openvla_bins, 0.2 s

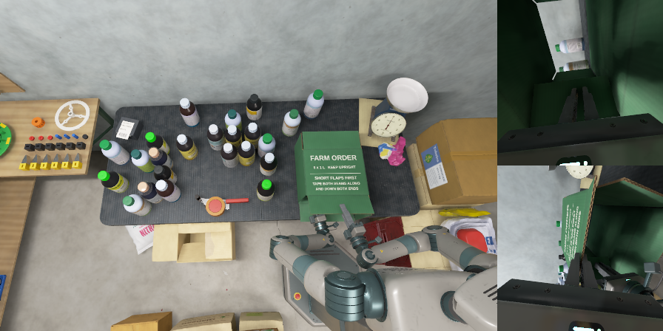R 458 205 1298, -18 -75 64, 1 65 76, 4. L 341 158 1476, -23 -90 36, 2 36 93, 14. Base. Camera 2279, -2 -32 -95

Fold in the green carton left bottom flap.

128 128 128 128 128 128 0 141 157 117 129 136 145 27 128 128 128
